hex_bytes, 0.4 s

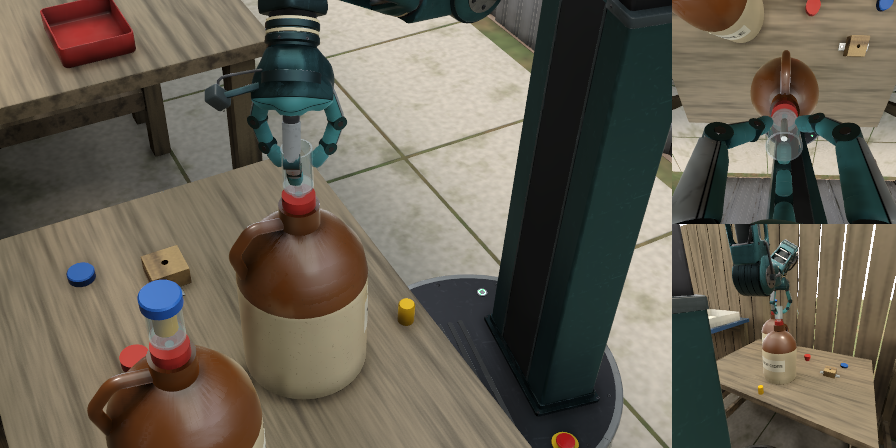R -52 665 853, 0 100 -1, 4 1 100, 31, tips 0 -23 152, 20 12 151, -21 12 151. Base. Camera 1016, 0 67 75, 100 1 0

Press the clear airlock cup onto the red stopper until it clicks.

80280288F800800800E4F80085B7BE7807B37768767F879F800800800
